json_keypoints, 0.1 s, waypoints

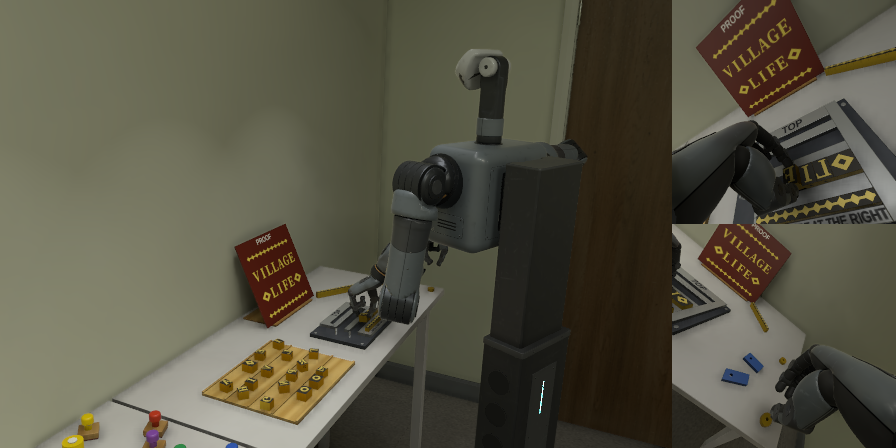R 458 -313 926, 2 0 -100, 92 40 2, 16, tips 17 31 124, 25 63 125, 6 63 125, -13 41 67. L 410 67 848, -5 -4 -100, -76 -64 7, 11, tips 17 -26 123, 25 -63 125, 6 -45 63, -14 -42 57. Base. Camera -853 1256 1613, 73 -62 -27, -64 -77 2
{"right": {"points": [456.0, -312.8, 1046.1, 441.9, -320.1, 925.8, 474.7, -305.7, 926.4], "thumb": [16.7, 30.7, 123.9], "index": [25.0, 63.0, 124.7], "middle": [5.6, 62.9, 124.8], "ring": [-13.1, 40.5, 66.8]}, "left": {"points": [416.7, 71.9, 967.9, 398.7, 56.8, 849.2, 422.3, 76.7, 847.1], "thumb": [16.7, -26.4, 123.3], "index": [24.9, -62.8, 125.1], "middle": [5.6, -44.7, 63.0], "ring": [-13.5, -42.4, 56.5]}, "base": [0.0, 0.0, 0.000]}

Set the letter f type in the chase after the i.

{"right": {"points": [455.8, -313.0, 1045.7, 442.0, -320.1, 925.5, 474.2, -306.0, 926.0], "thumb": [16.8, 30.8, 123.9], "index": [24.9, 63.1, 124.7], "middle": [5.6, 62.0, 124.8], "ring": [-13.4, 40.9, 65.2]}, "left": {"points": [416.1, 71.5, 966.0, 403.3, 60.1, 846.8, 418.6, 72.9, 845.6], "thumb": [19.6, -38.0, 120.4], "index": [24.0, -51.4, 121.3], "middle": [5.6, -44.8, 62.9], "ring": [-13.4, -42.4, 56.5]}, "base": [-0.1, 0.0, 0.000]}
